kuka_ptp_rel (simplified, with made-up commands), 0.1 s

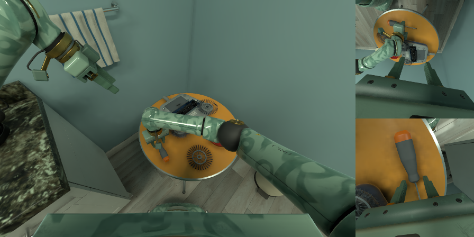R joints 66 -8 -87 64 89 -99 -105, 434 101 767, -1 1 -100, -48 87 2, 43. L joints 76 53 -43 112 132 -118 -148, 485 218 1094, 20 -40 -89, 88 48 -1, 52. Torso joints 307. Base. Head 0 52. Camera 153 0 1335, 61 0 -79, 0 -100 0

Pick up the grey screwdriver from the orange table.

R: PTP_REL {A1 -0.17, A2 -0.07, A3 -0.15, A4 -0.21, A5 -0.35, A6 0.27, A7 -0.11}
R: GRIP(3.1)
